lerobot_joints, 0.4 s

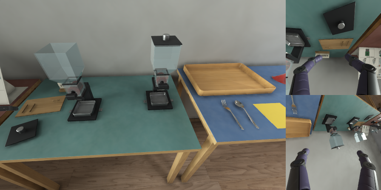R joints 67 120 -42 114 -36 47 24, 338 -438 441, 69 56 -46, -47 83 31, 126, tips 0 -74 146, 0 74 147. L joints 118 82 -121 94 -44 -11 17, 491 571 189, 66 9 -74, -14 99 -1, 61, tips 0 40 146, 0 -38 146. Torso joints 452. Base. Camera 107 -4 589, 75 -4 -66, -6 -100 0
{"right_j1.pos": 66.7, "right_j2.pos": 120.0, "right_j3.pos": -42.1, "right_j4.pos": 114.5, "right_j5.pos": -35.7, "right_j6.pos": 47.0, "right_j7.pos": 23.5, "right_grip.pos": 100, "right_thumb_x.pos": 0.0, "right_thumb_y.pos": -74.4, "right_thumb_z.pos": 146.1, "right_index_x.pos": 0.0, "right_index_y.pos": 73.6, "right_index_z.pos": 146.7, "left_j1.pos": 117.6, "left_j2.pos": 82.4, "left_j3.pos": -121.4, "left_j4.pos": 94.4, "left_j5.pos": -43.8, "left_j6.pos": -10.6, "left_j7.pos": 16.9, "left_grip.pos": 49, "left_thumb_x.pos": 0.0, "left_thumb_y.pos": 39.6, "left_thumb_z.pos": 146.0, "left_index_x.pos": 0.0, "left_index_y.pos": -38.1, "left_index_z.pos": 146.1, "t1.pos": 452.2, "forward.pos": 0.0, "left.pos": 0.0, "turn_left.pos": 0.0}

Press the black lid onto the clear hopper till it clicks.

{"right_j1.pos": 66.6, "right_j2.pos": 120.0, "right_j3.pos": -41.8, "right_j4.pos": 114.4, "right_j5.pos": -35.7, "right_j6.pos": 47.0, "right_j7.pos": 23.6, "right_grip.pos": 100, "right_thumb_x.pos": 0.0, "right_thumb_y.pos": -74.4, "right_thumb_z.pos": 146.1, "right_index_x.pos": 0.0, "right_index_y.pos": 73.6, "right_index_z.pos": 146.8, "left_j1.pos": 99.5, "left_j2.pos": 80.2, "left_j3.pos": -126.1, "left_j4.pos": 86.2, "left_j5.pos": -20.7, "left_j6.pos": -8.0, "left_j7.pos": 14.4, "left_grip.pos": 49, "left_thumb_x.pos": 0.0, "left_thumb_y.pos": 39.0, "left_thumb_z.pos": 145.6, "left_index_x.pos": 0.0, "left_index_y.pos": -38.9, "left_index_z.pos": 146.1, "t1.pos": 451.1, "forward.pos": 0.0, "left.pos": -0.2, "turn_left.pos": 0.0}
